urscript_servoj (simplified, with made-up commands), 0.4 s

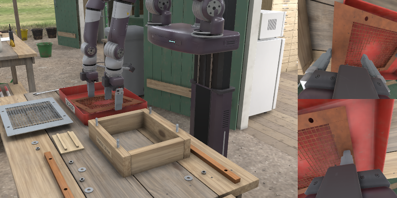R joints 4 50 42 77 -3 10 0, 431 -222 23, 1 -1 -100, -2 -100 1, 0. L joints -16 51 25 91 37 12 -20, 431 48 72, 1 -14 -99, 0 -99 14, 94. Torso joints 882. Base. Camera 913 1189 532, -47 -81 -34, -87 50 0
right: servoj([0.0744, 0.8762, 0.7278, 1.3422, -0.0585, 0.1778, 0.0026])
right: rq_move(255)
left: servoj([-0.2823, 0.8925, 0.4328, 1.5906, 0.6518, 0.2168, -0.3566])
left: rq_move(0)
set_torso([0.882])
set_base([0.000, 0.000, 0.0000])

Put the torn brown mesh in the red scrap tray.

right: servoj([0.1451, 0.8845, 0.7240, 1.3388, -0.0299, 0.1776, -0.0957])
left: servoj([-0.3535, 0.9067, 0.3906, 1.5935, 0.6288, 0.2295, -0.2648])
set_base([0.000, 0.000, 0.0002])
